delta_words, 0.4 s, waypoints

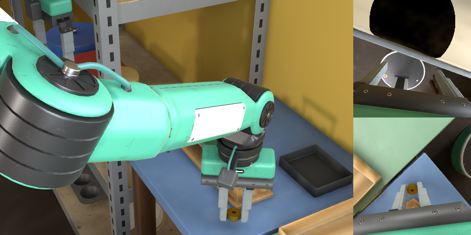R 96 631 679, 0 100 0, -100 0 10, 24. L -253 509 1043, 0 100 0, 62 0 -78, 110. Base. Camera 666, 0 55 84, 100 0 0

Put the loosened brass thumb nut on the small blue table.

R down 16 near 1 cw 14 close 10 L up 1 B500500500
